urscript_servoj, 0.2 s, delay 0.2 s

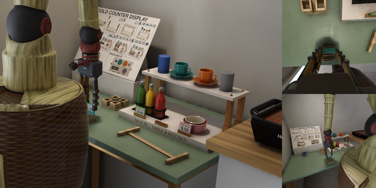R joints -4 13 42 115 -1 10 21, 404 26 38, 0 0 -100, -28 -96 0, 49. Torso joints 260. Base. Camera -961 -854 635, 85 41 -32, 45 -89 5
servoj([-0.0672, 0.2247, 0.7252, 2.0105, -0.0121, 0.1816, 0.3618])
rq_move(161)
set_torso([0.260])
set_base([0.000, 0.000, 0.0000])

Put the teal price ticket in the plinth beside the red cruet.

servoj([0.1322, 0.1701, 0.6716, 2.0274, -0.0021, 0.2729, 0.1521])
rq_move(168)
set_base([0.000, 0.000, 0.0005])
